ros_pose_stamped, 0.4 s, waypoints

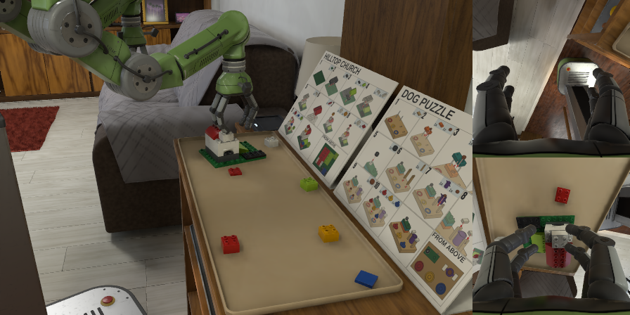R 486 -121 117, 0 -1 -100, -99 15 0, 46, tips 18 -31 146, 18 31 147, -18 31 147, -18 -31 146. L 392 321 190, 0 0 -100, 0 -100 0, 126, tips 18 74 147, 18 -74 147, -18 -74 147, -18 74 147. Base. Camera -147 -1058 523, 52 75 -41, 83 -56 0
right_pose: {position: {x: 0.4865, y: -0.1211, z: 0.1171}, orientation: {x: 0.651, y: -0.759, z: 0.003, w: 0.002}}
right_gripper: {position: 0.0456}
right_thumb: {thumb_x: 0.0183, thumb_y: -0.0310, thumb_z: 0.1465}
right_index: {index_x: 0.0184, index_y: 0.0306, index_z: 0.1467}
right_middle: {middle_x: -0.0184, middle_y: 0.0310, middle_z: 0.1468}
right_ring: {ring_x: -0.0184, ring_y: -0.0315, ring_z: 0.1465}
left_pose: {position: {x: 0.3922, y: 0.3209, z: 0.1896}, orientation: {x: -1.000, y: 0.000, z: 0.000, w: 0.001}}
left_gripper: {position: 0.1261}
left_thumb: {thumb_x: 0.0184, thumb_y: 0.0740, thumb_z: 0.1466}
left_index: {index_x: 0.0184, index_y: -0.0741, index_z: 0.1465}
left_middle: {middle_x: -0.0184, middle_y: -0.0741, middle_z: 0.1465}
left_ring: {ring_x: -0.0184, ring_y: 0.0741, ring_z: 0.1465}
base: {forward: 0.0000, left: 0.0000, turn_left: 0.000}

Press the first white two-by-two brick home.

right_pose: {position: {x: 0.5003, y: -0.1234, z: 0.1096}, orientation: {x: 0.652, y: -0.759, z: 0.003, w: 0.002}}
right_gripper: {position: 0.0454}
right_thumb: {thumb_x: 0.0182, thumb_y: -0.0312, thumb_z: 0.1465}
right_index: {index_x: 0.0184, index_y: 0.0312, index_z: 0.1463}
right_middle: {middle_x: -0.0184, middle_y: 0.0318, middle_z: 0.1466}
right_ring: {ring_x: -0.0184, ring_y: -0.0317, ring_z: 0.1464}
left_pose: {position: {x: 0.3932, y: 0.3210, z: 0.1892}, orientation: {x: -1.000, y: 0.000, z: 0.000, w: 0.001}}
base: {forward: -0.0001, left: 0.0000, turn_left: 0.000}
